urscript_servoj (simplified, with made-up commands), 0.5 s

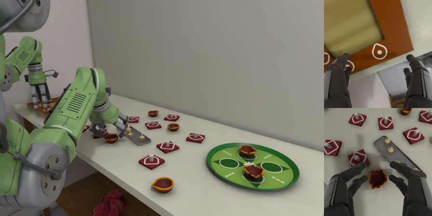R joints -31 -42 69 84 26 -89 116, 463 30 41, 52 30 -80, 51 -86 0, 53, tips 18 -34 147, 18 35 146, -18 35 147, -18 -35 147. L joints 38 10 62 39 127 141 142, 482 509 67, 4 1 -100, -58 -81 -3, 126, tips 18 74 147, 18 -74 147, -18 -74 147, -18 74 147. Torso joints 616. Base. Camera -45 -538 360, 78 54 -31, 56 -83 -1
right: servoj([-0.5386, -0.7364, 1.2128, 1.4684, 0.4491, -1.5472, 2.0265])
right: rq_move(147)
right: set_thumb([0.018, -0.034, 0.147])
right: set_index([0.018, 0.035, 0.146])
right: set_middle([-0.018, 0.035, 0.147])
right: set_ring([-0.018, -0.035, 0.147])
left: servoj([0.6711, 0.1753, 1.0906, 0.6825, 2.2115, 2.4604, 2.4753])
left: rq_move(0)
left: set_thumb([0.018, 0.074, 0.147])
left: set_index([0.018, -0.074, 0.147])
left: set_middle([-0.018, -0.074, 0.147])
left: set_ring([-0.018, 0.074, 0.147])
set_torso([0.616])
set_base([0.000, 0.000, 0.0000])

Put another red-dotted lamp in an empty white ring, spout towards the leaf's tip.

right: servoj([-0.5398, -0.7328, 1.1887, 1.4607, 0.4338, -1.5101, 2.0134])
right: rq_move(182)
right: set_thumb([0.018, -0.025, 0.147])
right: set_index([0.018, 0.026, 0.146])
right: set_middle([-0.018, 0.025, 0.147])
right: set_ring([-0.018, -0.025, 0.147])
set_base([0.000, 0.000, 0.0001])
